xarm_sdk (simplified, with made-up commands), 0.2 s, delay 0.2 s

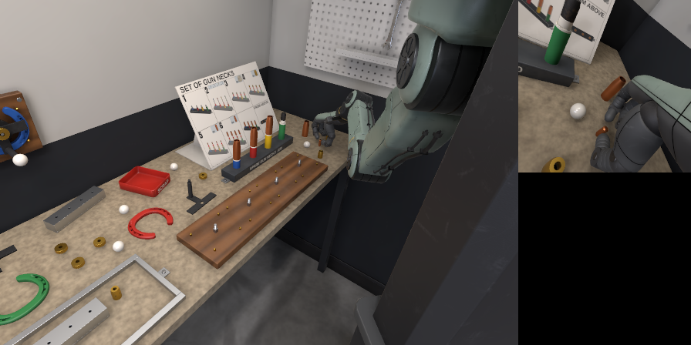R 791 -111 20, 7 4 -100, 96 27 7, 12, tips 22 34 129, 23 79 130, 8 53 89, -13 48 79. Base. Camera -289 299 644, 81 -13 -57, -12 -99 5
arm.set_servo_cartesian([791.2, -111.0, 19.9, 175.8, -1.0, 105.7])
arm.set_gripper_position(92)
arm.move_thumb(21.8, 34.2, 128.5)
arm.move_index(23.4, 78.5, 130.1)
arm.move_middle(8.3, 53.0, 88.7)
arm.move_ring(-13.0, 48.2, 79.0)
base.move(0.0, 0.0, 0.0)

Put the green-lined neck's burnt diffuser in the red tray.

arm.set_servo_cartesian([795.7, -83.5, 92.6, 177.4, -0.4, 109.7])
arm.set_gripper_position(86)
arm.move_thumb(21.8, 34.4, 128.0)
arm.move_index(23.4, 78.1, 130.1)
arm.move_middle(8.3, 52.0, 89.4)
arm.move_ring(-13.0, 48.3, 79.1)
base.move(-0.2, 0.0, 0.0)
